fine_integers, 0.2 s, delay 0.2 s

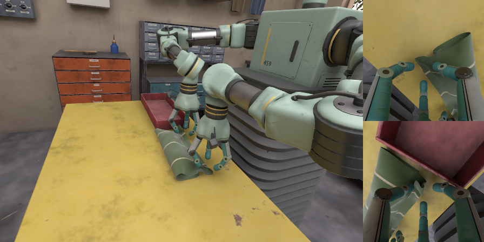R 377 -98 26, 0 0 -100, -100 0 0, 45, tips 0 -31 147, 26 15 147, -27 16 147. L 384 106 26, 0 0 -100, 100 0 0, 45, tips 0 31 146, 26 -15 146, -27 -15 146. Base. Camera 654 512 373, -36 -83 -42, -93 36 8
37724,-9828,2649,22204,-22221,-6,4525,0,-3057,14656,2632,1522,14658,-2672,1552,14656,38399,10636,2551,-22228,-22182,-10,4487,0,3052,14637,2618,-1519,14607,-2654,-1508,14607,0,0,0

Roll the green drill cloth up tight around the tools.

38672,-7345,8160,22224,-22226,-18,4894,0,-3238,14628,2798,1631,14681,-2739,1640,14663,37298,12115,8091,-22242,-22180,-6,4856,0,3173,14615,2805,-1590,14683,-2761,-1655,14641,2,-8,0
